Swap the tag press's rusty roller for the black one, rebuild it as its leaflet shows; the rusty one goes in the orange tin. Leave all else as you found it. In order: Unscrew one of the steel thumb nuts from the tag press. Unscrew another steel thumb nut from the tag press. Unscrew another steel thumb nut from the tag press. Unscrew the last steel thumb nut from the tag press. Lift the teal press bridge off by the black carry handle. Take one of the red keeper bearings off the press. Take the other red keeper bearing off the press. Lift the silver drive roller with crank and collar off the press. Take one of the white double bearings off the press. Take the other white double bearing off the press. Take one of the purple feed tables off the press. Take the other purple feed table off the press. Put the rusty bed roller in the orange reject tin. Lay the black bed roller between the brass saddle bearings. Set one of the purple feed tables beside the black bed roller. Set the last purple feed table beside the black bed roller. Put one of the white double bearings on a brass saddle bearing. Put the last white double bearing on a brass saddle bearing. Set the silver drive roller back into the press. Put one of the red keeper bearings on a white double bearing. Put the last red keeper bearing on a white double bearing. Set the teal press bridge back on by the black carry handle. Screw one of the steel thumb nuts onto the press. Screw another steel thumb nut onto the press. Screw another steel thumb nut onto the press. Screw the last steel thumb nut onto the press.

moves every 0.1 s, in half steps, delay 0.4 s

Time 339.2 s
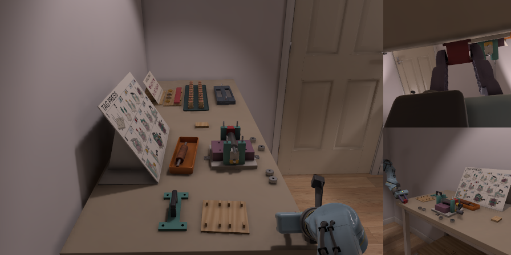C524 R564633396498557582400500498028e541573282

R484492517470524503500
R485494519471524505500
R485496519474524506500
R484496517472524507500
R484496517472522507500
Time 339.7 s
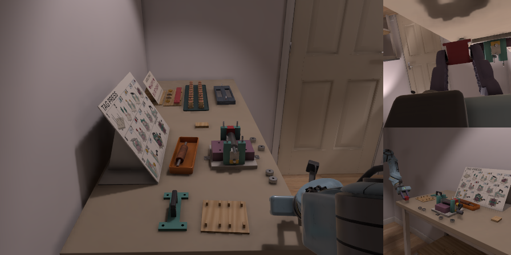C524 R562627398507568573400500510028e541546296

R483496520472524511500e566436630
R482498518473526513500e562458617
R482500518470528512500e560472609
R480502523466530517500e558484605
R477502525464534522500e556496602
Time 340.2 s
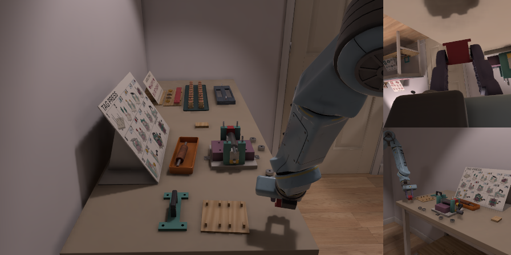C524 R558626403517584551405501531028e554514334

R474504528464538526500e554504596
R472506529464540531500e556512597
R469506533462542536500e567516601
R468506535464544540500
R467506536468546544500
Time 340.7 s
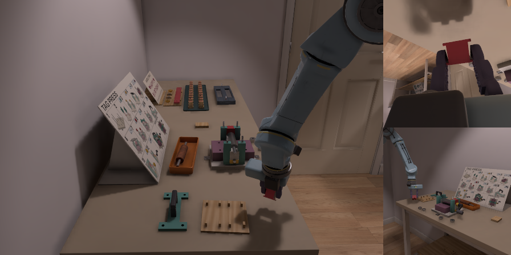C524 R553625409514597520417500556028e569507363

R467510538470546548500
R468512540473546549500
R473516536479542544500
R477522527488534535500
R488528512494520521500
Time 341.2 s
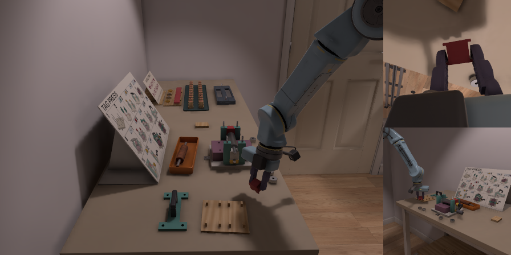C524 R544626418481597488445500584028e587512389

R497530504
R499522498
hold
hold
hold
